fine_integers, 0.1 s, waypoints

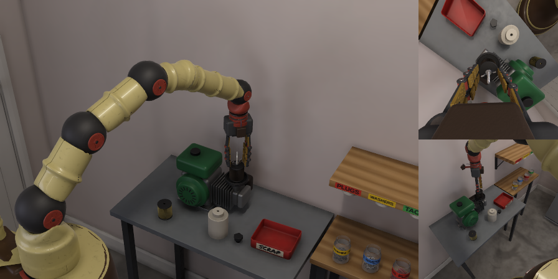R 783 -9 242, -1 0 -100, -84 54 1, 49. Camera -454 -1113 1483, 58 58 -57, 70 -71 -1
78261,-904,24221,15080,-27508,-55,4905

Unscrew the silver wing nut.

78232,-876,24172,6635,-30679,52,4908
